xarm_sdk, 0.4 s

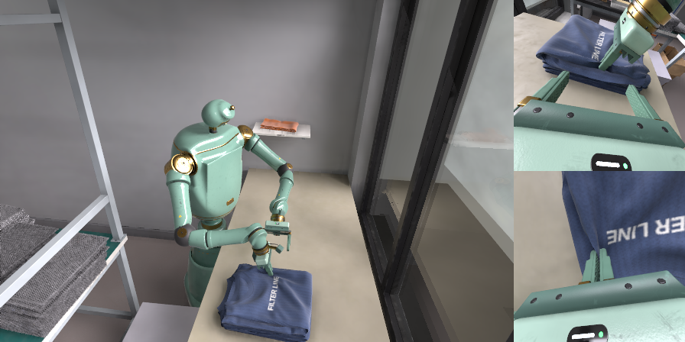R 555 -231 882, 27 14 -95, 44 -90 -1, 4. L 515 -128 926, 42 -81 -41, -89 -46 0, 105. Base. Camera 1044 -1052 1877, -50 73 -47, 82 57 1
right.set_servo_cartesian([554.6, -230.5, 881.8, -179.6, -18.0, 25.7])
right.set_gripper_position(33)
left.set_servo_cartesian([515.4, -128.5, 925.7, 180.0, -65.9, -62.5])
left.set_gripper_position(808)
base.move(0.0, 0.0, 0.0)

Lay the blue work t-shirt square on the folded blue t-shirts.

right.set_servo_cartesian([557.1, -234.6, 890.0, -175.9, -17.9, 25.8])
right.set_gripper_position(16)
left.set_servo_cartesian([515.6, -128.6, 925.6, 179.9, -65.9, -62.5])
base.move(0.1, 0.0, 0.0)
